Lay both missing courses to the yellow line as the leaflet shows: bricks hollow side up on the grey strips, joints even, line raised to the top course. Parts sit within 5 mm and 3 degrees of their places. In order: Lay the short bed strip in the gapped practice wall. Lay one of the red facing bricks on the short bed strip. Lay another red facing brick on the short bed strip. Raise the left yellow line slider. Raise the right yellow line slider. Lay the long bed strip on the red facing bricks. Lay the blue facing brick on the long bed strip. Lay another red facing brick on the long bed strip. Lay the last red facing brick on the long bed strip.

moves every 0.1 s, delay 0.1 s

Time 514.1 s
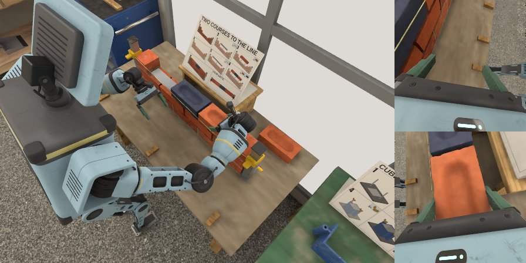C559 R526750413456574550575500566102e498717328 L448751430549571450429499429110e351743459

R499503500
R499498500
R499497500
R500496500
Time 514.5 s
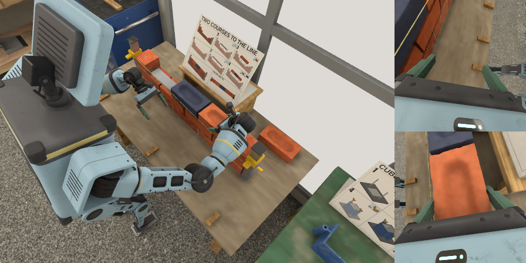C559 R525750413456574550575500566110e498717328 L448751430549571450429499429110e351743459

R500492500
R500486500
R500474500
R500463499
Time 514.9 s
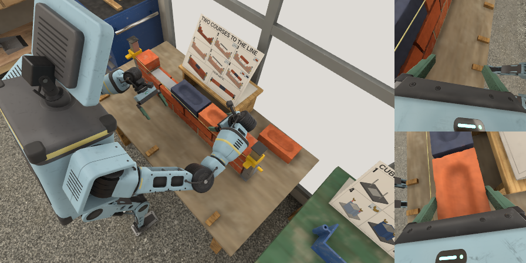C559 R525747413456574550575500566110e499717328 L448751430549571450429499429110e351743459

R499457492
R497458484501501500500
R496464472501502501500
R495471461501502502500
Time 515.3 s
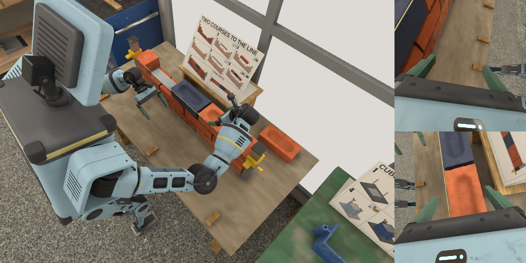C559 R524729408457574552576499565110e502712321 L448751430549571450429499429110e351743459

R494475455502502502500
R493478454
R492482454501502502500
R493485456501502502500
